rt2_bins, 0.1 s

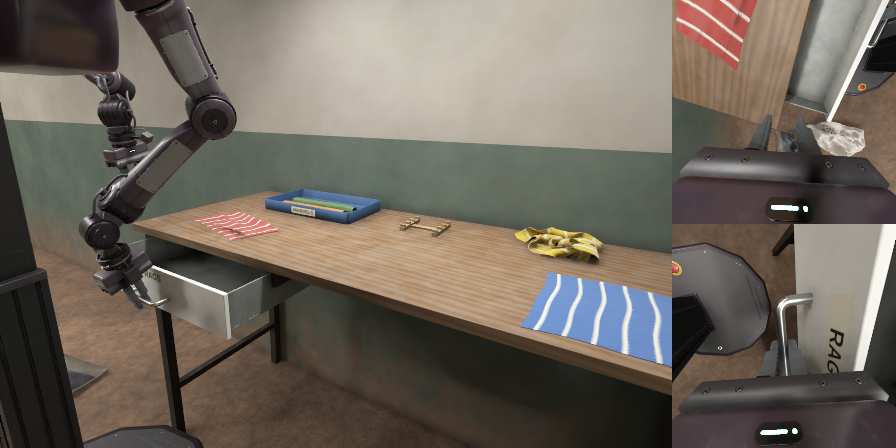R 158 -33 747, 33 -5 -94, 93 -14 33, 12. L 346 168 981, 17 0 -99, -99 0 -17, 34. Base. Camera -432 -832 1202, 87 41 -28, 42 -91 0

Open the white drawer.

0 121 129 128 128 134 128 255 128 128 128 128 128 128 177 128 128 128
